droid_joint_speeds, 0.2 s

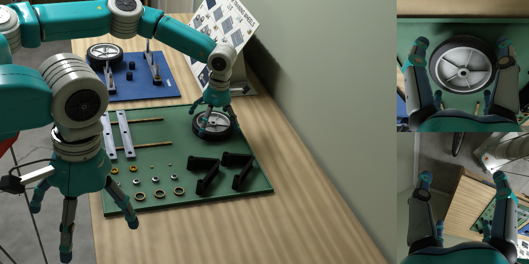R joints 134 57 -115 90 -46 83 130, 460 -210 1174, -1 0 -100, -7 100 0, 126, tips 0 -73 123, 72 0 123, 0 72 123, -72 0 123. L joints 77 60 -88 54 -77 75 -10, 569 465 890, -1 0 -100, 95 -31 -1, 126, tips 0 77 121, 77 0 120, 0 -78 120, -77 0 120. Torso joints 444. Base. Camera 666 -617 1677, -10 79 -61, 98 19 9

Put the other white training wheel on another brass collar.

[0.00, 0.00, 0.00, 0.00, 0.00, 0.00, 0.00, 0.00, 0.000, 0.000, 0.000, 0.000, 0.000, 0.000, 0.000, 0.000, 0.000, 0.000, 0.000, 0.000, -0.04, -0.02, 0.00, 0.00, -0.01, -0.05, 0.01, 0.00, 0.000, 0.000, 0.000, 0.000, 0.000, 0.000, 0.000, 0.000, 0.000, 0.000, 0.000, 0.000, 0.000, 0.000, 0.000, 0.00]
